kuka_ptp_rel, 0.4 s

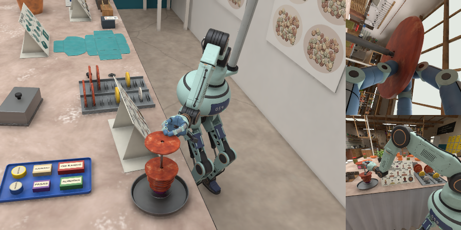R joints 54 46 96 8 -70 3, 399 -648 281, 49 -84 23, -11 20 97, 5, tips 0 -16 146, 7 5 144, -5 5 146. Torso joints 238. Base. Camera 1196 -1258 1060, -65 51 -56, 58 81 6

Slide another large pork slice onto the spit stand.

PTP_REL {A1 -0.13, A2 1.13, A3 -0.35, A4 0.09, A5 -0.79, A6 0.04}
GRIP(0.0)
